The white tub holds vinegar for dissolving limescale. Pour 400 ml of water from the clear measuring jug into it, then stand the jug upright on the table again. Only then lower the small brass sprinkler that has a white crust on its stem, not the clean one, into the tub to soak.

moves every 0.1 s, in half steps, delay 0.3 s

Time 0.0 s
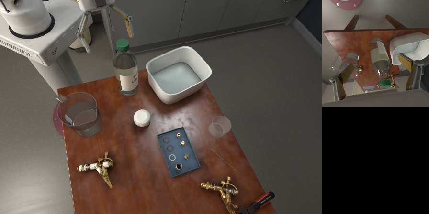C562 R465622374525589461586498552144

hold
R500480500496502498500
R503450501493504492500
R500408493488512486500
R492370479485518479500
R482362446482526473500
R473376405481532472500
R469414367482534473500
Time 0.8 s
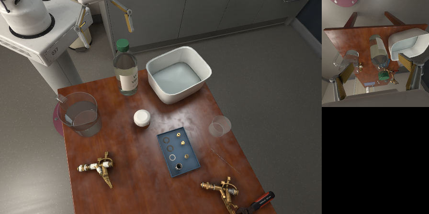C562 R465614373528586457587497549144

R472450345482530478500
R473482338485524483500
R473506342490516487500
R474520351494510490500
R474532367499504491500
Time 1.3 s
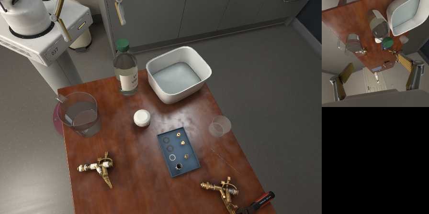C562 R461594353532575442593485532144

R473538382504500491500
R474544395509496492500
R473544414512496493500
R478538439513496495500
R484528461510496497500
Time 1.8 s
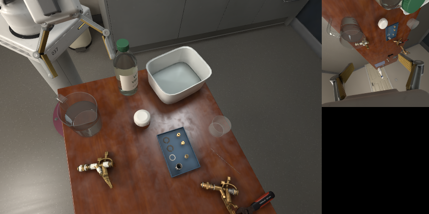C562 R456598326534572440594479528144

hold
R496506489503498498500
R498502497502500499500
hold
R500500500
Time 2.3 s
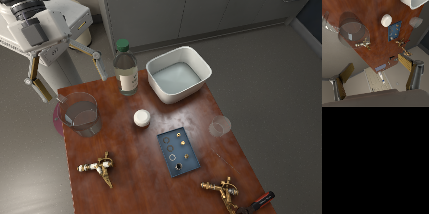C562 R453604315538575446592474529144

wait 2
R499502498500498500500
R502510492502484499500
R503522482506470499500
R492532470516468495500
R478538462527476494500
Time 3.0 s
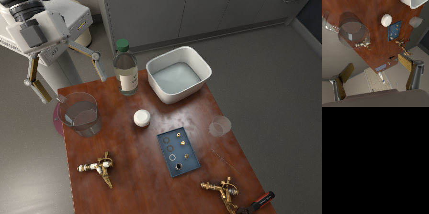C562 R452605315539575446592473529144

R463542457533486493500
R456546452543496491500
R451552448555504491500
R448558442567512491500
R447564448576516495500
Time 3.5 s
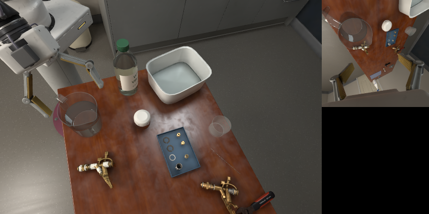C562 R450610309549578462585466540144

R450568453583518500500
R454568464587518507500
R461568472589518513500
R467566482587516519500
R476560491585516522500
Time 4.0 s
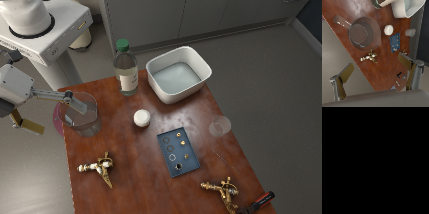C562 R441621299552585495585449516144

R483556498582514526500
R491550505583514528500
R496546509584514530500
R503538512578514526500
R504530514567514524500
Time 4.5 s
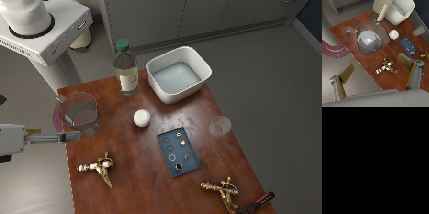C562 R435633295544581539590461478144

R504520511549510518500
R504512507534508510500
R503506505519504505500
hold
hold
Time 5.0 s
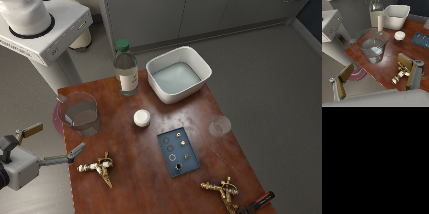C562 R434641297537560571591494458144

hold
R509514520500502500491
R521530544
R532546567
R537554580500502500500
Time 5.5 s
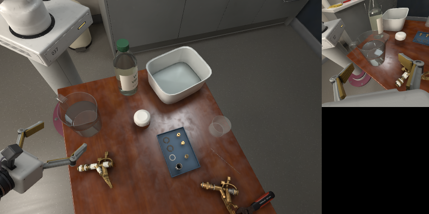C562 R435642298537554575590500457144

R537554580
R533552573
R530542559
R522532545
R514520529
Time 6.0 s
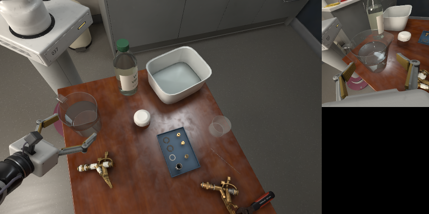C562 R440650309538554575589500455135

hold
hold
R500502500500500500460
R500500500500500500460
R500500500500500500460
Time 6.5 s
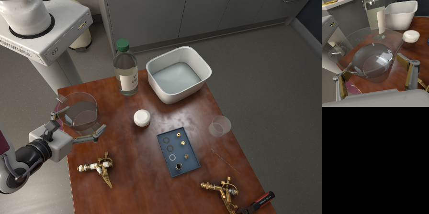C562 R444656318538554575589500455135

hold
R500500500500500500460
R502500499500500500460
R502498499500500500490
R502488499500500500490
R502476499500500500490
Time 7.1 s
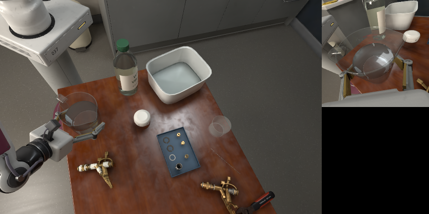C562 R444656318538554575589500455116

R500456500
R499442498
R499436498
R499446498
R499462498
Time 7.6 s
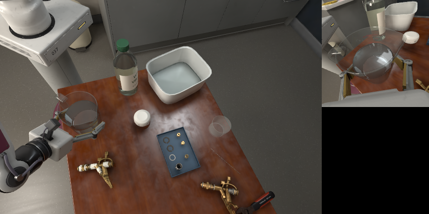C562 R445654318538555575589500455116

hold
hold
hold
hold
R518486494500504500500
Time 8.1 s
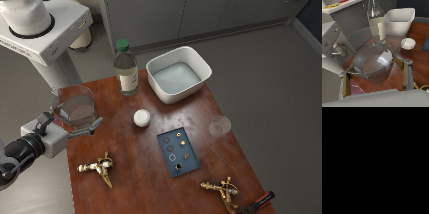C562 R445645318538555575589500455116

R541474490500508500500
R577456485500516500500
R604446484500520500500
R625440488500524500500
R632440493500526500500
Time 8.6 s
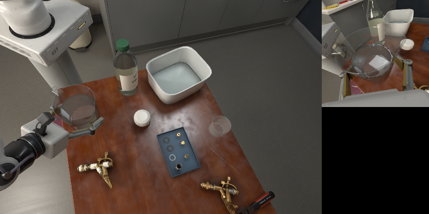C562 R447644318539554574589500454116

R638440499500528500500
R639444505502528499500
R640448514502528499500
R639452521502528499500
R640456530500530500500
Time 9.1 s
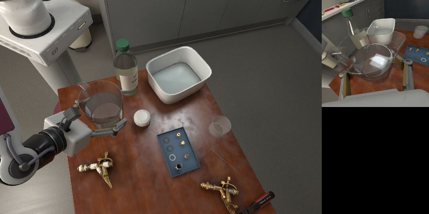C562 R469634316549555568581500441116

R638458535499530498500
R636462546500530500500
R634466552499532498500
R630470561500532500500
R627472567500534500500
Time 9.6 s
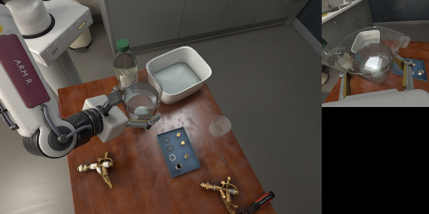C562 R497625320561555557568500427116

R620476576500534500500
R616480585500534500500
R608482595502536499500
R602486600503536501500
R593488608507538500500
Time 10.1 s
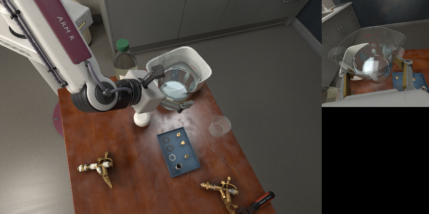C562 R522620332572555542551500414116

R583492616511540503500
R569496619515540503500
R553500619518540503500
R536502613522538501500
R521504608523534500500
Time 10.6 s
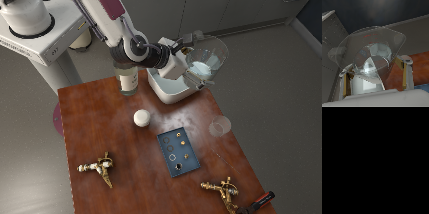C562 R543618351581554525528502404116

R508504602524532498500
R497506599524530498500
R486508596526530497500
R477508596529530495500
R467510598531530494500
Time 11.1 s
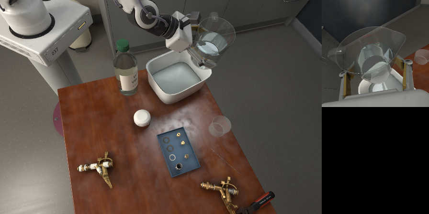C562 R551619373585552510502516401116

R460512598532530491500
R459512584528526493500
R464508565522520494500
R475504537514512496500
R486500520508506498500
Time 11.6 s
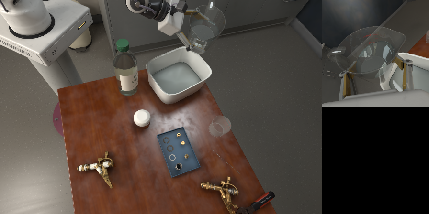C562 R547621392588548502483535408116

hold
hold
hold
R499496498499502498500
hold
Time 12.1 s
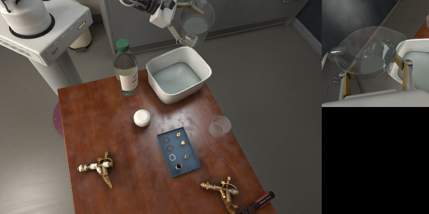C562 R542623401589545498476544414116

hold
R501496502503500498500
R501498506515500494500
R503498510526500489500
R503500510535500484500
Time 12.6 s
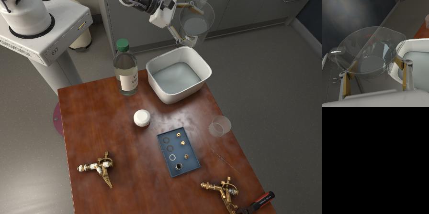C562 R542623401589545497475544414116

R503498510535500484500
R502500508530500487500
R500498504521500492500
R499498503515500494500
R499498503511500496500
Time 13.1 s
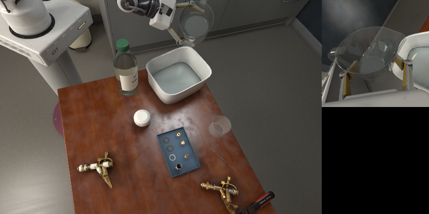C562 R542623402592539504479559422116

R501496502510500494500
R500496500511500496500
R500496500510500494500
R498498501511500496500
R498498501510500494500
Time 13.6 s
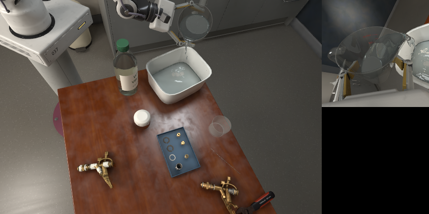C562 R543623403594534508481568429116

R500498500511500496500
R500496500510500494500
R500496500511500496500
R500498500511500496500
R499498498511500496500
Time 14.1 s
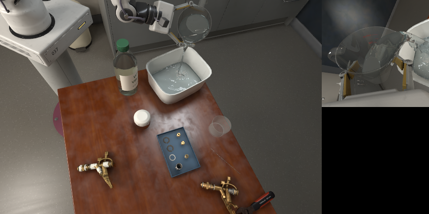C562 R543623403595530510484574435116

R499498498510500494500
R499496498510500494500
R498498501510500494500
R500498500511500496500
R499500498511500496500
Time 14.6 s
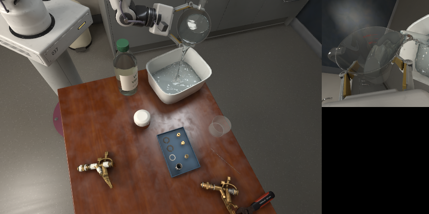C562 R543623403596526513486579441116

R499498498511500496500
R499498498511500496500
R499496498511500496500
R499498498510500494500
R499498498510500494500
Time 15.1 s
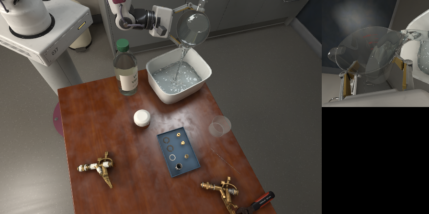C562 R543623403596522514489584447116

R499500498510500494500
R499498498511500496500
R499498498511500496500
R499498498510500497500
hold
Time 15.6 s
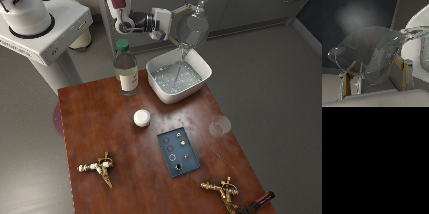C562 R543623403597518516492588453116

R499500498502500499500
R499498503487500505500
R500498504472500512500
R501496506459500517500
R500496504454500520500
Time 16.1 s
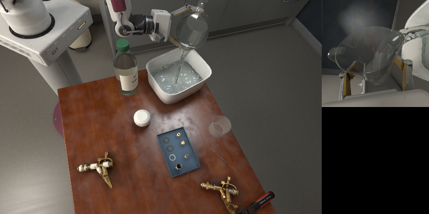C562 R543623402597515517494591458116

R499496503452500521500
R499496498452500521500
R497496495451500519500
R495496491451500519500
R494496490452500521500
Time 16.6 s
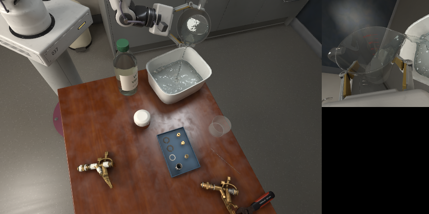C562 R543623403595528511485577438115

R494494490452500521500
R495494491452500521500
R497496495452500521500
R498498497451500519500
R497500499455500519500
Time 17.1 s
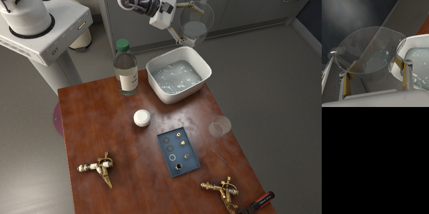C562 R542623401590543499476549416115

R498498501468500512500
R498498501482500508500
hold
hold
hold
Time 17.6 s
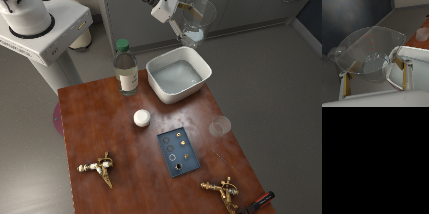C562 R542623400584552484471517406115

hold
hold
hold
hold
hold
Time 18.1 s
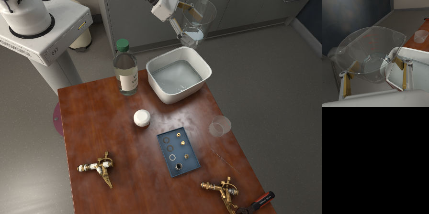C562 R542623400583553482471513405115

hold
hold
hold
hold
hold
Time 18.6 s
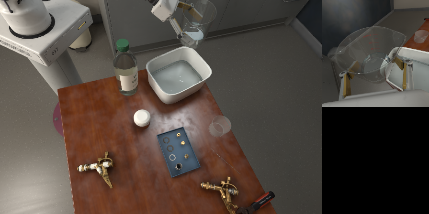C562 R542623400583553482471513405115

hold
hold
hold
hold
hold
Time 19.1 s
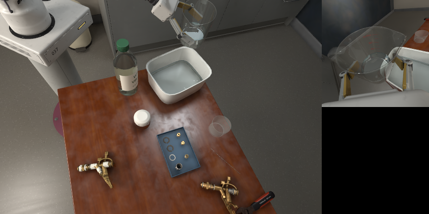C562 R542623400583553482471513405115

R513494479497494499500
R525492455496488500500
R537490428494482501500
R541490411494478501500
R539490403492476502500
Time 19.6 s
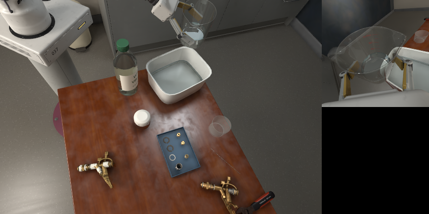C562 R542623400583553483472513405115

R531490401492476502500
R521490405492478502500
R512490405491478501500
R504490407493478500500
R496490405493476500500
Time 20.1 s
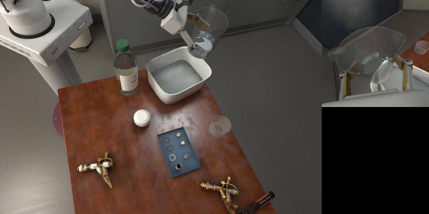C562 R549621384584554492486509401115

R486490404493476500500
R474492399494474501500
R459494394494472501500
R446494388494468501500
R425496382495466499500
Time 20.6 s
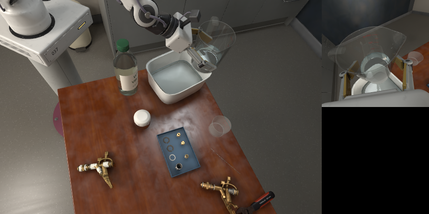C562 R551619366584554503501504400115

R407498380496464500500
R387504385497462499500
R375506392498462501500
R363514404500462500500
R356516412500464500500
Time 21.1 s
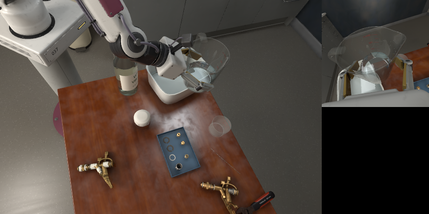C562 R540619344582554519523500403115

R350522425500464500500
R347524436499464498500
R344532450499462498500
R342538460500462500500
R341544472500462500500
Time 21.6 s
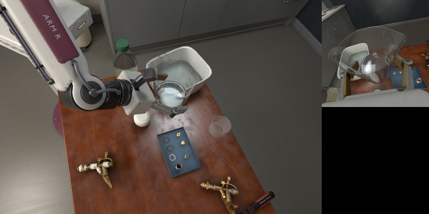C562 R514621325574554539546500411115

R341550481500462500500
R342556495500460500500
R346564506500460500500
R352572519500458500500
R358580530499458498500
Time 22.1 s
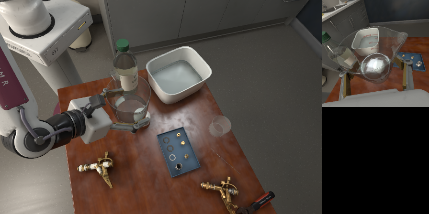C562 R483629317562555556567500426115

R379576535500460500500
R404566535500468500500
R442556527500478500500
R471552517
R492548509
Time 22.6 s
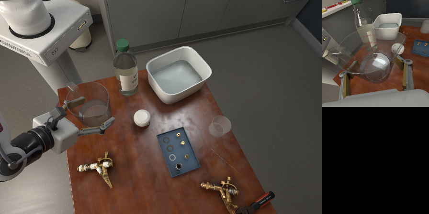C562 R453643319545555570584500446115

R498542504
R501530502
R500522500500498500519
R500512500
hold
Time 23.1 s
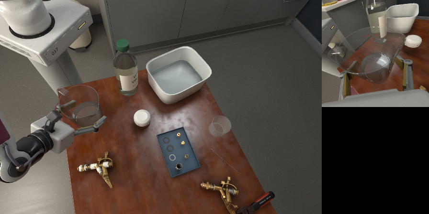C562 R446653323538555574589500454115

hold
hold
hold
hold
hold
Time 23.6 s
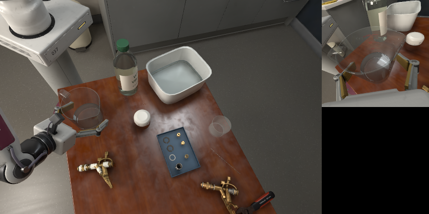C562 R446656323538555575589500455135

R493488483
R484474465
R471458443
R461446425498500501500
R450442406486498508500
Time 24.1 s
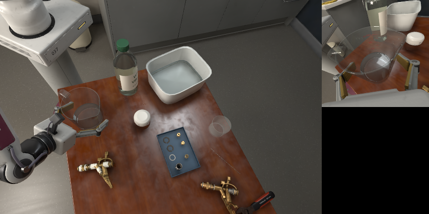C562 R446656323538555575589500455135

R446440390471498517500
R447438373451504526500
R459434362437516534475
R489432365434538534500
R521434377441560530460
